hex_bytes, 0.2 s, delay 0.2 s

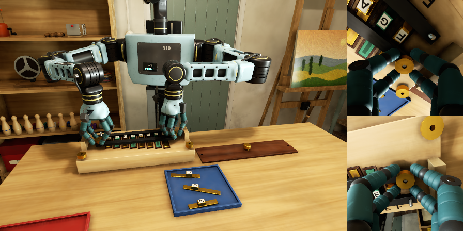R -251 360 625, 0 100 0, -100 0 -1, 13, tips 18 -15 131, 19 15 131, -19 15 131, -19 -15 131. L 1 361 673, 0 100 0, 63 0 78, 14, tips 18 15 131, 19 -15 131, -19 -15 131, -19 14 131. Base. Camera 442, 0 40 92, 100 -1 0

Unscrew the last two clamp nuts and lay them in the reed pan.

8007FF8048017F0787FEF8008008008007E78018007E78018008198018017FF7FC7FF801789FFF8007DD80180081880080081E8018007E3801800800800
